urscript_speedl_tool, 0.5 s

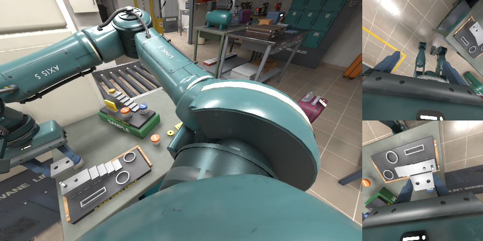R -322 331 177, 5 100 1, -79 5 -61, 51. L -325 174 -124, 0 100 0, 42 0 91, 110. Base. Head -65 43. Camera 470, 0 69 73, 100 0 0

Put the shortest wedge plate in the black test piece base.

speedl(in_tool([0.012, 0.025, 0.054, 0.02, -0.01, -0.05]), a=5) # right
rq_move(157) # right
speedl(in_tool([0.000, 0.000, 0.000, 0.00, 0.00, 0.00]), a=5) # left
rq_move(0) # left
set_base([0.000, 0.000, 0.000])
set_head([0.00, 0.00])
